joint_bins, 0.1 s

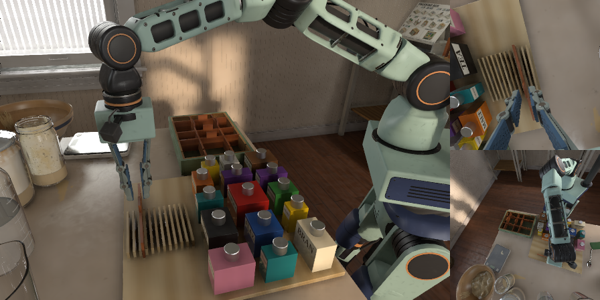R joints -6 61 51 61 -44 76 -70, 586 311 100, -1 0 -100, 86 50 -1, 19. Torso joints 426. Base. Camera 291 762 480, 21 -85 -49, -97 -25 2

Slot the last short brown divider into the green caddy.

127 129 128 127 128 128 128 35 128 128 128 128
